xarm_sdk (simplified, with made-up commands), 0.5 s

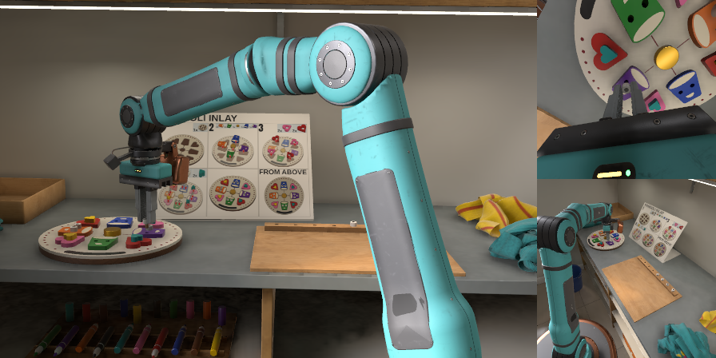R 294 695 65, 0 0 -100, 9 100 0, 15. Camera -779 -64 404, 90 39 -19, 40 -92 2
arm.set_servo_cartesian([294.4, 694.9, 65.3, 179.8, 0.2, 174.7])
arm.set_gripper_position(118)

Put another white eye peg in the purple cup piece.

arm.set_servo_cartesian([296.0, 694.6, 50.0, 180.0, 0.0, 189.6])
arm.set_gripper_position(109)
